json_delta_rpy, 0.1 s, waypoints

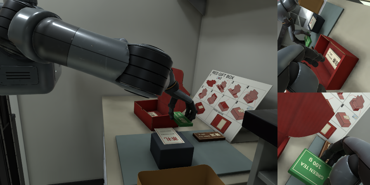R 612 -70 970, 0 1 -100, 99 -12 0, 53, tips 16 13 124, 27 82 125, 6 82 125, -16 82 121. L 535 335 1036, 41 -3 -91, 8 100 0, 96, tips 17 13 122, 29 -106 123, 6 -107 125, -18 -107 121. Base. Camera 209 -699 1275, 30 91 -27, 95 -30 5

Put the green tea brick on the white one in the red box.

{"right": {"position": {"x": -22.2, "y": 72.1, "z": 1.3}, "rotation": {"roll": 0.0, "pitch": -0.1, "yaw": 3.5}, "grip": 0.39, "thumb": {"thumb_x": 2.0, "thumb_y": 24.0, "thumb_z": -4.0}, "index": {"index_x": -1.0, "index_y": -12.5, "index_z": -1.1}, "middle": {"middle_x": 0.0, "middle_y": -5.7, "middle_z": -1.0}, "ring": {"ring_x": 0.0, "ring_y": -4.5, "ring_z": -0.7}}, "left": {"position": {"x": 0.1, "y": -0.2, "z": 0.0}, "thumb": {"thumb_x": 0.2, "thumb_y": -0.3, "thumb_z": 0.4}, "index": {"index_x": -0.4, "index_y": 0.4, "index_z": 0.7}, "middle": {"middle_x": 0.0, "middle_y": -0.2, "middle_z": 0.0}, "ring": {"ring_x": -0.5, "ring_y": -0.4, "ring_z": -0.6}}}
